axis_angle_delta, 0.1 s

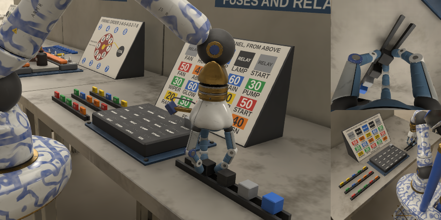R 402 -325 915, 0 0 -100, 100 0 0, 30, tips 0 -22 147, 21 12 147, -20 11 147. Base. Camera -113 -846 1258, 58 76 -29, 80 -60 3

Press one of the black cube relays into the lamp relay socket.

position: 0.0 0.0 -0.1; gripper: 1.2; thumb: 0.0 1.1 -0.5; index: -1.6 -0.8 -0.8; middle: 1.6 -0.8 -0.8
